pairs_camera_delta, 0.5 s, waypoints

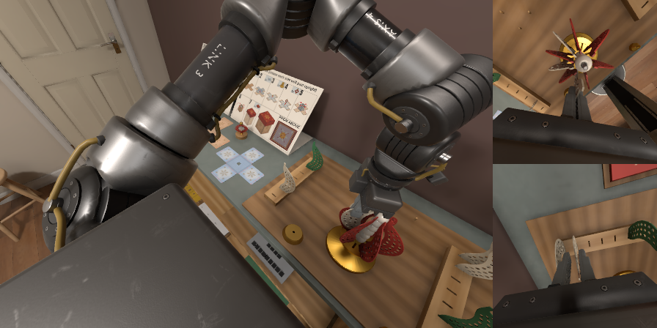R 591 213 405, 0 69 72, -75 48 -46, 16. L 255 109 437, 0 69 72, -31 69 -66, 1. Base. Camera 593, 0 -69 -72

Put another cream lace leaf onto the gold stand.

R: position x=+0 y=+26 z=+28 | L: position x=+0 y=+18 z=+19 grip=-1 | base forward=+0 left=+0 turn_left=+0.0
